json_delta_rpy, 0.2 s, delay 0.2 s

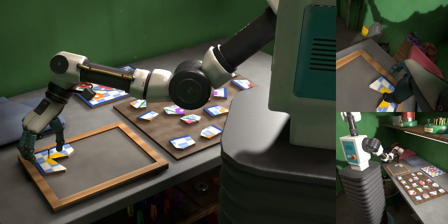R 608 -72 917, 2 2 -100, 54 84 3, 60, tips 15 9 124, 24 84 125, 6 84 125, -10 40 66, -21 39 59. Base. Camera 57 815 1599, 22 -84 -49, -97 -25 -1

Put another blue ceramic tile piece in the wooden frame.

{"arm": {"position": {"x": -24.9, "y": -27.1, "z": 3.5}, "rotation": {"roll": 0.0, "pitch": 0.1, "yaw": 4.6}, "grip": 0.52, "thumb": {"thumb_x": 0.1, "thumb_y": 2.3, "thumb_z": 0.0}, "index": {"index_x": -0.5, "index_y": -2.6, "index_z": 0.0}, "middle": {"middle_x": 0.0, "middle_y": -2.6, "middle_z": 0.0}}}
